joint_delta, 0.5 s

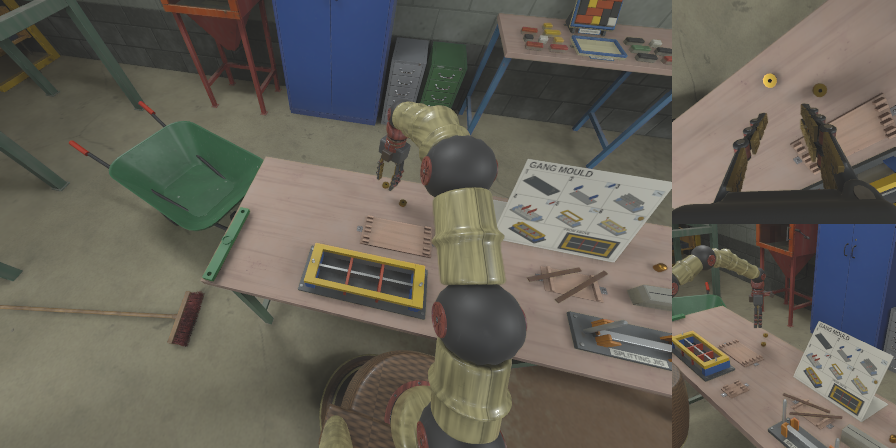R joints -18 44 17 58 0 61 -135, 751 231 112, -1 0 -100, -46 -89 1, 54. Torso joints 255. Base. Camera 47 215 872, 51 16 -85, 30 -95 0

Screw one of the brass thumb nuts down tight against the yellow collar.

R513623452377500540421500 B500500500
